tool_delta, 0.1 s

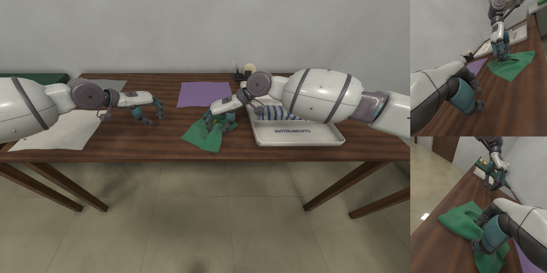R 55 495 488, -8 100 1, -98 -9 16, 39, tips 22 30 153, 30 90 154, 6 89 154. L -216 453 503, 20 97 17, -74 26 -62, 26, tips 21 -35 153, 30 -81 155, 6 -81 155. Base. Head 0 49. Camera 1321, 0 75 66, 100 0 0

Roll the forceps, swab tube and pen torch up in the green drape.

R492500503500502487485t500503499i500497500m500500500 L500500500500500500499t500500500i500500500m500501500 B500500500 E500500
